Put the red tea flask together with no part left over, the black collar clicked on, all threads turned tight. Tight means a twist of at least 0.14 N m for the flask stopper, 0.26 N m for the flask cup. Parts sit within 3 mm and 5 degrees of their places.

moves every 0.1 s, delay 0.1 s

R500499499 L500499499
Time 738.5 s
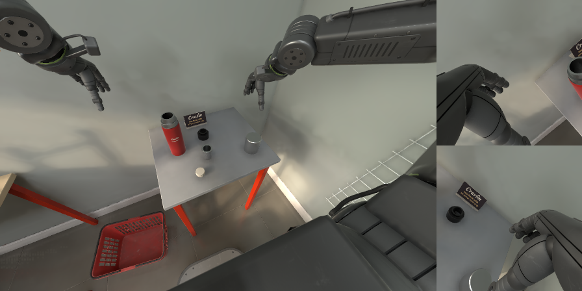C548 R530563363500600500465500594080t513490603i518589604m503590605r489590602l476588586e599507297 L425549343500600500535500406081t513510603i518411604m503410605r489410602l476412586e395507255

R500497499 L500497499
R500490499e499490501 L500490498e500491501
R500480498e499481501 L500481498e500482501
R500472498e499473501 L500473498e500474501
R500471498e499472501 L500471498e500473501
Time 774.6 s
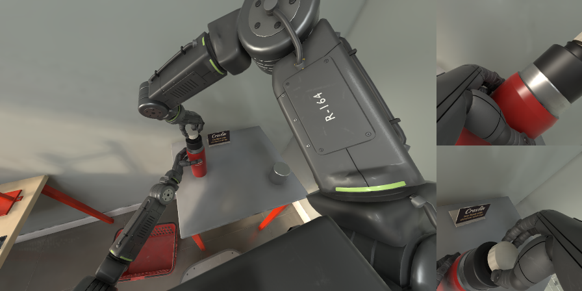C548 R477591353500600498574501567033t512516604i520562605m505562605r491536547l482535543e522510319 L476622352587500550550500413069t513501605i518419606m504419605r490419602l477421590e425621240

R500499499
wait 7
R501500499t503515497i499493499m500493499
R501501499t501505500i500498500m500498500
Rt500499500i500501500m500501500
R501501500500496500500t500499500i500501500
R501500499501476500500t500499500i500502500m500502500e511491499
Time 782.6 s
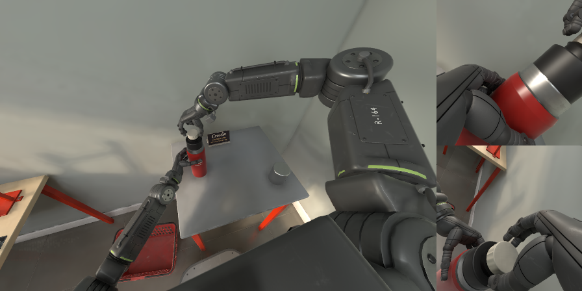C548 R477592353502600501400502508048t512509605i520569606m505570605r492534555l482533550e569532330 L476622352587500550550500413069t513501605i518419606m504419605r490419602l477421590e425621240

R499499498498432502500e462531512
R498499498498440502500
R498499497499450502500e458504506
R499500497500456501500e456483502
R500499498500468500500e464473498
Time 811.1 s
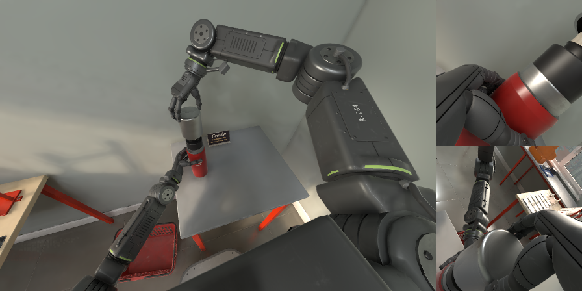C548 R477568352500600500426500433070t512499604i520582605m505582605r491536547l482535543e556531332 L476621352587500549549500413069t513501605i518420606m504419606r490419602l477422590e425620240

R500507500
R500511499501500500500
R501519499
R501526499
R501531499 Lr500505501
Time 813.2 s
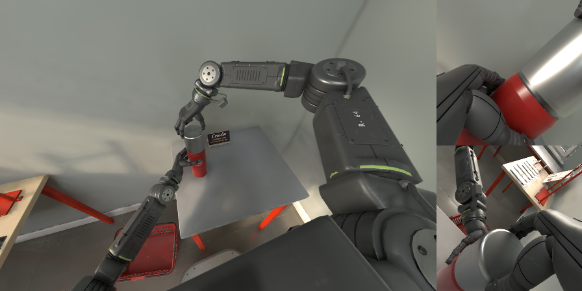C548 R478589353502600501406503466068t512500605i520581606m505582605r491536547l482535543e563538333 L477622352587500549549500413069t513501605i518420606m504419606r490419602l476421590e425620240

R499500497501562501500t503532496
R499500497500559501500
R499501497500557501500e485461488
R499500498500557501500e485488498
R499500499500560501500
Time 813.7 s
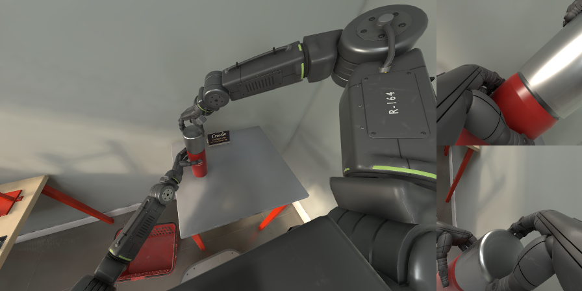C548 R478590352502600500414502552068t511501604i520582605m505582605r491536547l482535543e566518326 L477622352587500549549500413069t513501605i518420606m504419606r490419602l476421590e425620241

R499500500500563501500 Lt501467498r500505501
R498500500501566500500
R497500498501567499500e442487498
R497500498500568499500t505532497e431477488
R498500498500568499500e428475481 Lr500503500l500501500
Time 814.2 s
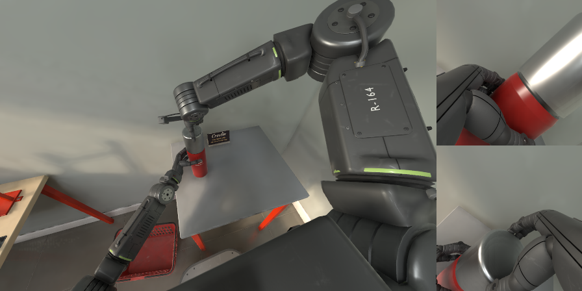C548 R477589352500600498490502599068t511501604i520582606m505582605r491536547l482535543e552515327 L476621352587500549549500413069t513501605i518419606m504419606r490419603l476421590e425620240

R499500499500568499500e429481477
R499500499500566499500e434491477
R499500498500550499500e451497482
R499500498500528500500 Lr500504500l500499500
R500500498500511500500
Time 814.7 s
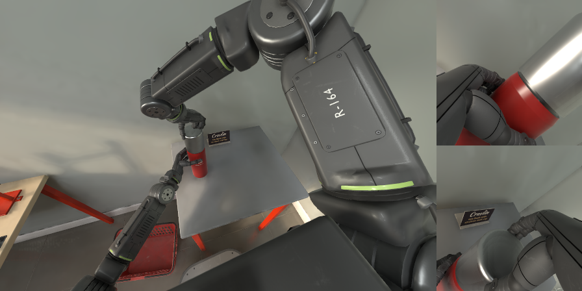C548 R477589353499600499571501571068t513500604i520581606m505581605r491536547l482535543e526508319 L477621352587500549549500413069t514501605i518419606m504419606r490419602l477422591e425620241

R501500498
hold
hold
Rt501520500i499488501m500491500 Lt498468498r501505501
Rt500503500i500498500m500498500
Rt500499500i500501500m500501500
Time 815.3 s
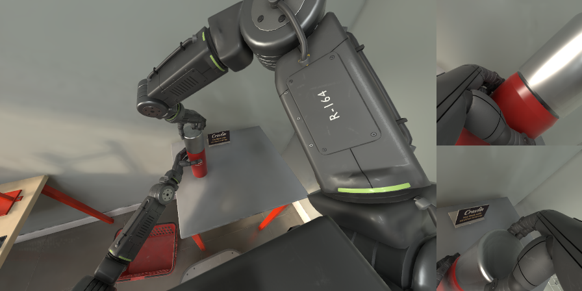C548 R477590353499600499574501567069t513500604i520582605m505582605r491536547l482535543e523508317 L476621352587500549549500413069t514501605i518419606m504419606r490419602l477421590e425620240

R501500499499496500500t500499500i500502500m500502500
R502496500500477500500t500498500m500502500
R504492500501454500500t500498500i500502500m500502500
R504491499502437500500t500491499i500504499m500506500r500500501l500500501e554489508 Lr500504500
R503493498501430500500t500490498i500504499r501497503l500499503e568504517
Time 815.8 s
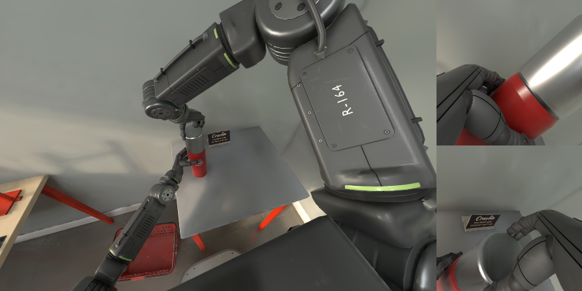C548 R478588353500600499549501587077t513496604i520585605m505585605r491536547l482535543e528506318 L477621352587500549549500413069t513501605i518419606m504419606r490419603l477421590e426620240

R501496498500427501500t500493498r500498505l501498504e578523524
R501498499500427501500t500499500i500502500r500499503l501499504e578533522
R501498499500427501500r500500502l500500503e573539517 Lt501468498r500505501l499500500
R502499499501428501500r500500502l500500502
R501499499501432501500r500499502
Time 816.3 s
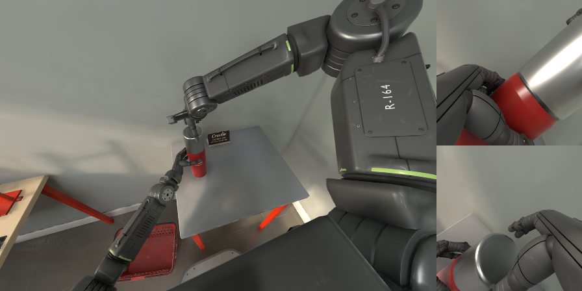C548 R478587352501600499448502585080t513488603i520590604m505590605r492534552l482533548e557513325 L476621352587500549549500413069t512501605i518419606m504419606r490419602l476421590e425620240

R500499501501436502500r500500502l500500501e532540509
R499499501500437502500r500500502l500500501e521556514
R500499501499435502500
R501500500499432501500
R501501499499429501500
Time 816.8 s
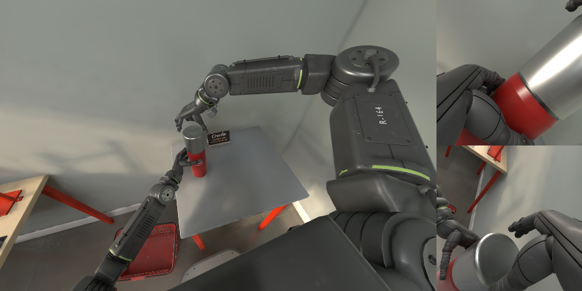C548 R478587353502600500400502506080t513489603i520589604m505590605r492533555l482533549e570531329 L476622352587500549549500413069t512501605i518419606m504419606r490419603l476421590e425620240

R499502498499432502500l501500501e459528513 Lt502468498r500504500l499501500
R498504498499441502500
R498505497499451501500e456501506
R499506497499458500500e455477500
R500503498500472500500e465471498
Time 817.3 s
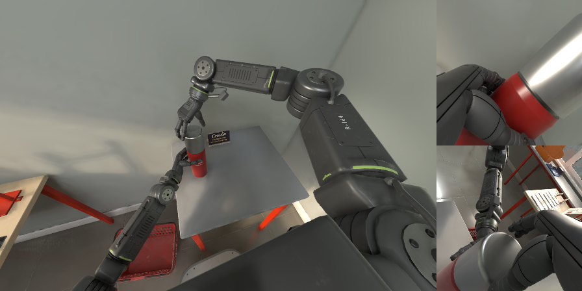C548 R478589352500600500432500426080t513489603i520589604m505590605r492533555l482533550e557543334 L477622352587500549549500413069t513501605i518419606m504419606r490419602l476422591e425620240

hold
hold
hold
hold
hold
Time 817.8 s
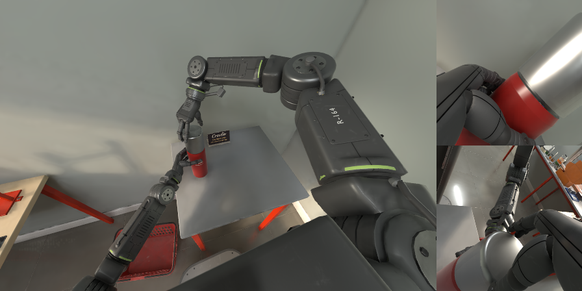C548 R478589353500600500447500415080t513489603i520589604m505590605r492533555l482533550e548535334 L477621352587500549549500413069t514501605i518419606m504419606r490419602l476422591e425620240

R499500499t500506501i500492501m500494500
R499500499500504500500t500511501i500487501m500488500
R499500500500523500500t500511501i500486500m500487500
R500500500500546500500t500512500i500496500m500488500
R501499500501563500500t501511502i499497501m500497500l500500499 Lt498467498r501505500l500499500
R501499499501571500500t502523501i498491502m500492500r500500498l500500498
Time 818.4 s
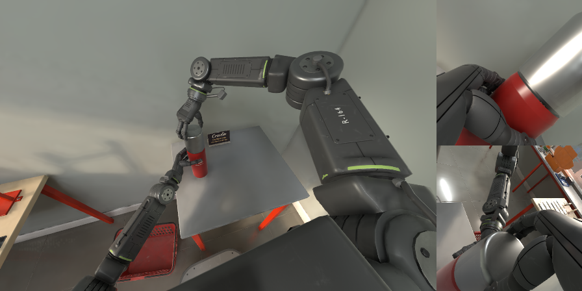C548 R478590353501600500429500429070t512497604i521579605m505581605r492533555l482533550e554534333 L477621352587500549549500413069t515501605i518419606m504419606r490419602l476422591e425620240

R500499498500573501500t502532500i498483502m500486500e527452480
R498499497500571502500t501530499i498483501m500485499r500500497l501500498
R498499497500559502500t501531498i498481500m499482499l501500498
R500499498500547502500r500500498e467438470
R501499499500538501500r500500498l500500498e473462478
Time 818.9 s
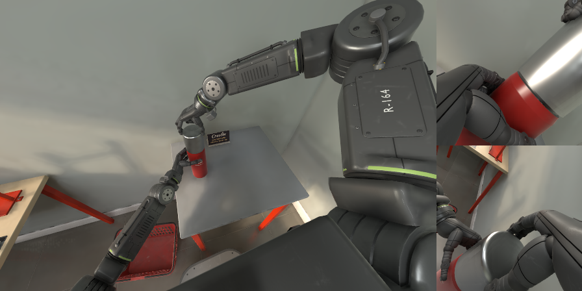C548 R477590353501600500403501522068t512499605i520580606m505581605r492533552l483533548e561513324 L476622352587500549549500413069t514500605i518419605m504419606r490419602l476421590e424620241

R501499499500534501500t503532498i498483500m500484499r500500498l500500498e482480488
R501500499500541501500e493500500
R500500500501554501500r500500498l500500498e498519514
R499499501501566501500e494535524
R499498502502572501500e476531521
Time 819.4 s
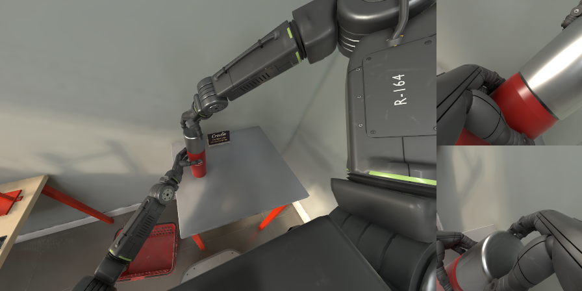C548 R478590352501600499432502574068t513499605i520580605m505581605r492533550l482533545e554505320 L477621352587500549549500413069t513501605i518419605m504419606r490419602l476421590e425620241

R500499501501573501500e455515509
R500499499501573500500t502532498r500501499l500501499e438498495
R500499497501573499500e430490485
R500499497501573499500e427490477
R500498498501559499500e442494479
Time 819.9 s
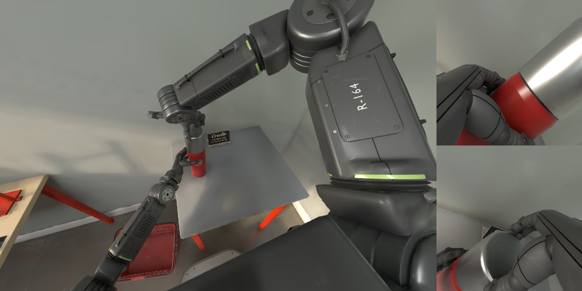C548 R478590353499600499530501595068t513499605i520579605m505581605r492534548l482534543e537510323 L477621352587500549549500413069t513501605i518419605m504419606r490419602l476420590e425620240

R500498498501536500500r500501499l500501499
hold
hold
Lt501468498r499506501l501502501
Rt501532498r499501500
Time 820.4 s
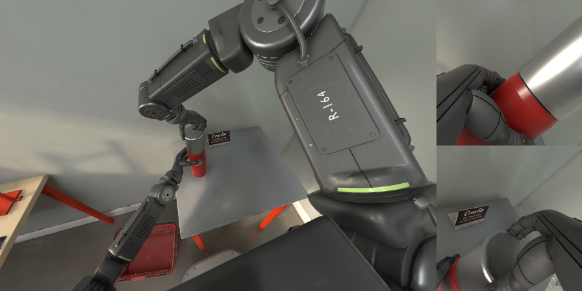C548 R478590353500600500574500567068t513499605i520580605m505581605r492535547l482535543e523508318 L477621352587500549549500413069t512501605i518419605m504419606r490419602l476420590e425620240

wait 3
R501497498
Lt502468498l500503501
hold
hold
Rt500523500i499488501m500489500
